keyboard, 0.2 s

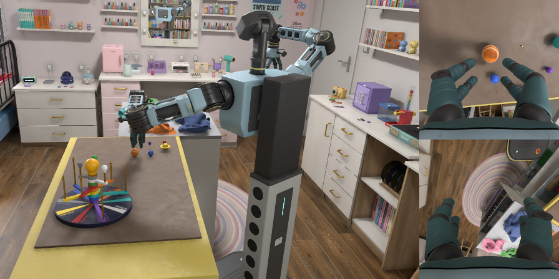R 351 394 2089, 0 100 0, -76 0 -65, 112, tips 19 -66 131, 19 66 131, -19 66 131, -19 -66 131. L -300 684 1696, 1 100 0, 0 0 100, 43, tips 19 30 131, 19 -30 131, -19 -30 131, -19 30 131. Base. Camera 766, 2 36 93, 100 -5 0

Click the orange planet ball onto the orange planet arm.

L> d1 f2 w1
